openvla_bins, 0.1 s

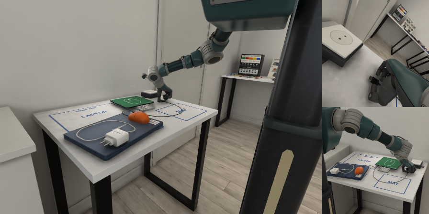R 16 -33 1046, -1 94 34, 66 -25 71, 15, tips 17 26 106, 17 68 108, 6 44 74, -10 40 66, -22 39 60. Base. Camera 1027, 5 -95 -30

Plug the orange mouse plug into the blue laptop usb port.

128 129 128 128 128 128 40 129 130 128 129 127 128 128 128 128 128 128 128 128 128 128 128 128 128
